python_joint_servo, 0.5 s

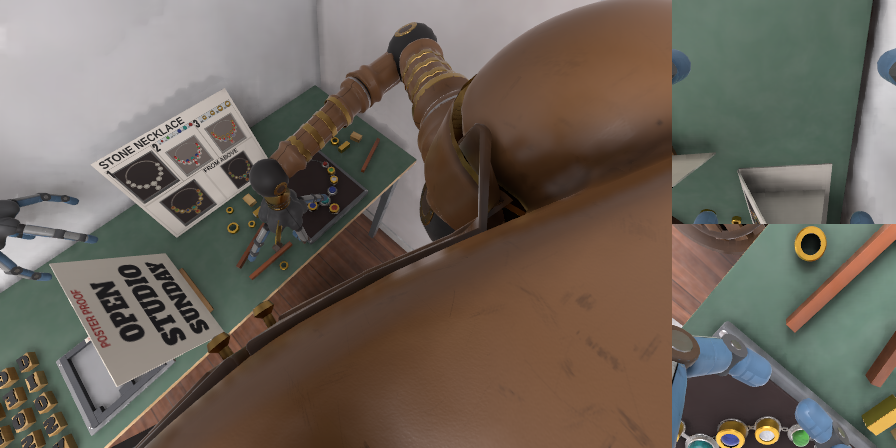R joints 43 78 -119 135 61 -79 91, 412 -109 75, 0 0 -100, 99 11 0, 34, tips 0 -27 163, 146 0 157, 0 27 163, -147 0 157. L joints 60 72 -84 84 82 -88 -111, 737 418 167, 2 -20 -98, 68 72 -13, 190, tips 0 105 179, 105 0 179, 0 -105 179, -105 0 179. Torso joints 450. Base. Camera 84 -34 810, 31 -25 -92, -61 -79 0
right.servo_j([0.759, 1.365, -2.071, 2.352, 1.058, -1.383, 1.586])
right.gripper.move(0.034)
right.move_thumb(0.000, -0.027, 0.163)
right.move_index(0.146, 0.000, 0.157)
right.move_middle(0.000, 0.027, 0.163)
right.move_ring(-0.147, 0.000, 0.157)
left.servo_j([1.052, 1.261, -1.470, 1.458, 1.431, -1.532, -1.938])
left.gripper.move(0.190)
left.move_thumb(0.000, 0.105, 0.179)
left.move_index(0.105, 0.000, 0.179)
left.move_middle(0.000, -0.105, 0.179)
left.move_ring(-0.105, 0.000, 0.179)
torso.move(0.450)
base.move(0.000, 0.000, 0.000)

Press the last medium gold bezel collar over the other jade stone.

right.servo_j([0.671, 1.405, -2.101, 2.366, 1.064, -1.335, 1.338])
right.gripper.move(0.035)
right.move_middle(0.000, 0.028, 0.163)
